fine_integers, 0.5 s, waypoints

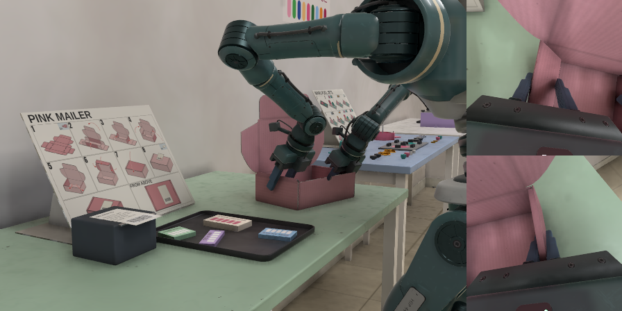R 457 -120 28, 58 -2 -82, -1 -100 1, 9. L 463 92 55, 53 -1 -84, -2 -100 0, 46. Base. Camera -504 1108 326, 74 -66 -14, -66 -75 -1
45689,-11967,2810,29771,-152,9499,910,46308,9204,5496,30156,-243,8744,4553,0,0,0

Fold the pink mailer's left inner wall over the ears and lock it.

45447,-12194,1552,29483,-203,9756,0,46269,10311,3631,29800,-232,9640,3156,23,12,4
